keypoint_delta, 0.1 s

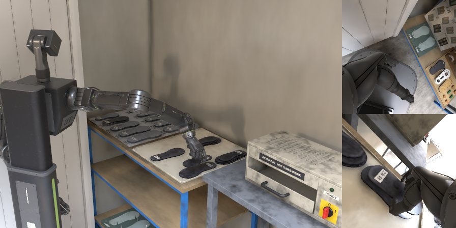R 129 915 1764, -2 100 2, 64 2 -77, 30, tips 13 10 91, 13 70 92, 5 37 57, -9 35 51, -18 34 46. L -579 1334 1983, 82 48 -31, 20 -75 -63, 81, tips 13 10 103, 18 -89 104, 3 -90 105, -10 -90 102, -24 -88 86. Base. Camera 1804, 0 36 93, 100 0 0

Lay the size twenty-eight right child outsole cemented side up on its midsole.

R501486530469490498463501538t500508498i501490497m500500499r500501498l500500499 L500500500500500500500500500t500500500r500500500l500500500 B500500500
